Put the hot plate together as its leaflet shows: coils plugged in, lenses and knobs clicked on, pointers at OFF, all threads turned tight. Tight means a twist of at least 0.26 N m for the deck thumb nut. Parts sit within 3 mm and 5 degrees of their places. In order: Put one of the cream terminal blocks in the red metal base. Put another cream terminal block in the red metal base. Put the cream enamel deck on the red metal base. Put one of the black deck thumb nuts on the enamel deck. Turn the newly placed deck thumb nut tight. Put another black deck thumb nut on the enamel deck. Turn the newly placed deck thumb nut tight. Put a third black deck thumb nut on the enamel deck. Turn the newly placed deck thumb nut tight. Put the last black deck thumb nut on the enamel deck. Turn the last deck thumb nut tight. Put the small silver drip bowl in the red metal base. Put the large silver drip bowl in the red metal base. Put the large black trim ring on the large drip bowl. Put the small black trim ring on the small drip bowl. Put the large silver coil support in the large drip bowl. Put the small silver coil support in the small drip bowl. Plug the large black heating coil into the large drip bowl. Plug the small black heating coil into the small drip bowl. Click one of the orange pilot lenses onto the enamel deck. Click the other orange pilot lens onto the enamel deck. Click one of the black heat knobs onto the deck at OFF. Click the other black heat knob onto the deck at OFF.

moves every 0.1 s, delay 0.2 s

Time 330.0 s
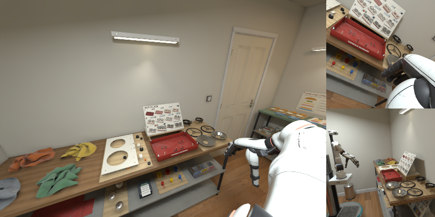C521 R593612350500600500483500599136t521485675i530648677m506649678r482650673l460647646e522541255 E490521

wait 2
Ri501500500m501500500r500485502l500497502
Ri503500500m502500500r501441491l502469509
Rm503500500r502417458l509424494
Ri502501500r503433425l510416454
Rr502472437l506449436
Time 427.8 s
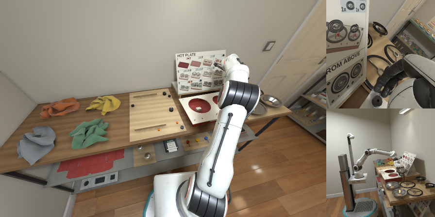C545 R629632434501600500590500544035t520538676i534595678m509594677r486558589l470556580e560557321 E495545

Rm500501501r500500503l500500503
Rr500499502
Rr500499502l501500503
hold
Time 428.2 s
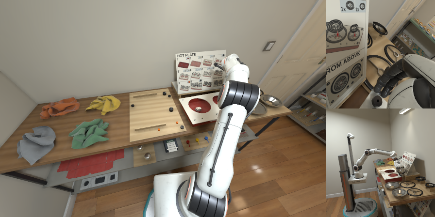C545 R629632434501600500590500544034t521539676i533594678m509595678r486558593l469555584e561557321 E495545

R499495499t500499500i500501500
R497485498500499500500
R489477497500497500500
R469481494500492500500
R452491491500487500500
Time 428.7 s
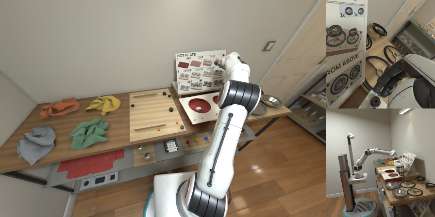C545 R627627434500600500589500546036t521538676i533595678m509595678r486557594l470555585e559555319 E495545

R445495489500486500500
R445495487500486500500
R446496486500487501500
R446497486500487501500
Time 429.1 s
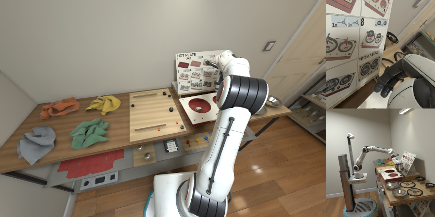C545 R605624430502600500578499563036t521538676i533595678m509595678r486557594l470555585e550544307 E495545

R446498485499487501500
R447498484499487501500
R447499484499488501500
R447499484500488502500
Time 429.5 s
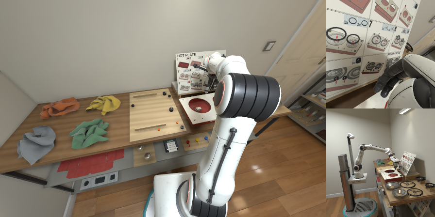C545 R582623424502600500564499577036t521538676i533595678m509595678r486557594l470555585e543537296 E495545

R447499484500488502500
R446499484499489501500
R446499486499488501500
R445499487499488502500
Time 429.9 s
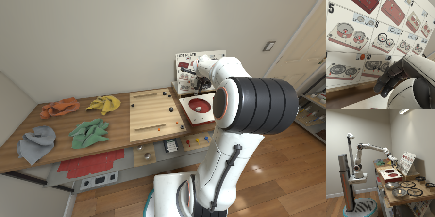C545 R561623418502600501551499586036t521538676i533595678m509595678r486557594l470555585e539534287 E495545

R445499489499488502500
R446499491499488501500
R446500492499489501500
R444500494500488502500
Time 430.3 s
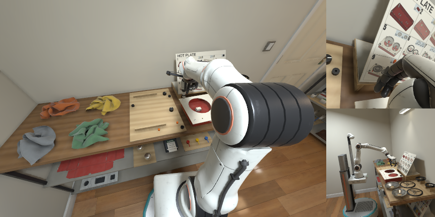C545 R534623412502600500533499594036t521538676i533595678m509595678r486557594l470555585e535532279 E495545

R444499495500488502500
R445499497500488501500
R444500498499488501500
R445501499499489502500
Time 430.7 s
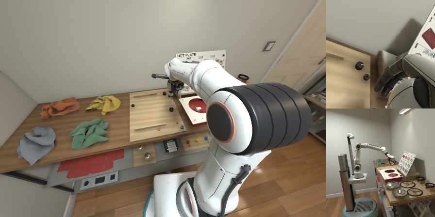C545 R509623410502600501515499599036t521538676i533595678m509595678r486557594l470555585e532532279 E495545

R445502499500488502500
R445504498500488502500
R445506497500488501500
R445508497500487501500
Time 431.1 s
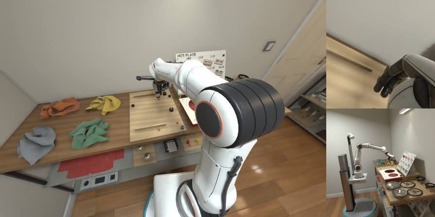C545 R488624410502600500500500600036t521538676i533595678m509595678r486557594l470555585e529533282 E495545

R445511496500486502500
R447513496500487502500
R448516495500487502500
R451517494500487502500
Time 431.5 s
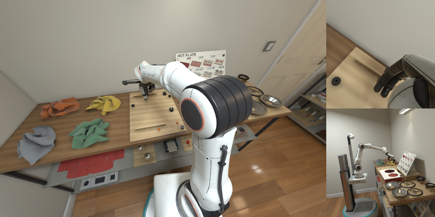C545 R462629408502600500478501598036t521538676i533595678m509595678r486557594l470555585e521536290 E495545

R459515495501489502500
R469512495501491502500
R485506497
R497501499
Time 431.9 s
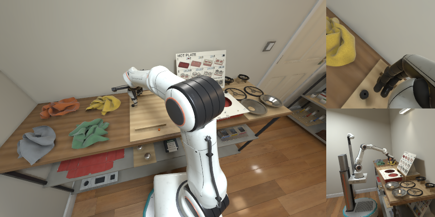C545 R443636406502600500462501592036t521538676i533595678m509595678r486557594l470555585e515540295 E495545

hold
hold
hold
R501499500500500500500
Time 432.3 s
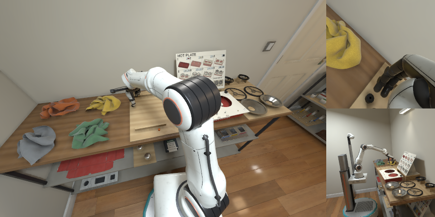C545 R442637405501600500461500592036t521538676i533595678m509595678r486557594l470555585e515540295 E495545

R502499500
R503499499
hold
hold
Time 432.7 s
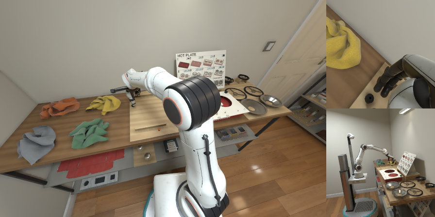C545 R442637406501600500461500592036t521538676i533595678m509595678r486557594l470555585e515540295 E495545

hold
R497505504
R493511507
R493517507
R495518506
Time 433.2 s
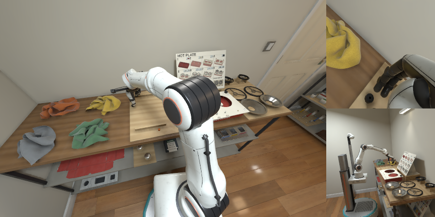C545 R441639407501600500461500592036t521538676i533595678m509595678r486557594l470555585e513541298 E495545

R498517503
R500515500
R501508499
hold
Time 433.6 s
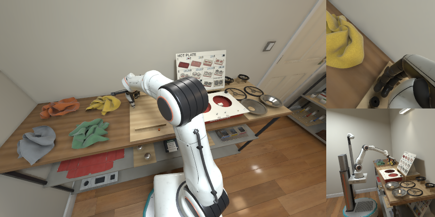C545 R439647409501600500461500592036t521538676i533595678m509595678r486557594l470555585e510544301 E495545

R502501499t500504500i500496500m500495500
hold
Rt500504500i500495500m500494500
R501501499t500504500i500496500m500494500
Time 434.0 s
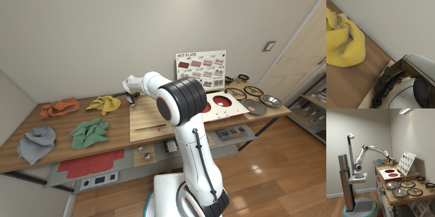C545 R439648409501600500461500592032t521539676i533593678m509592678r486557594l470555585e510544301 E495545

Rt500505500i500496500m500494500
Rt500505500i500495500m500494500
Rt500506500i500495500m500494500
Rt501507500i500495500m500494500
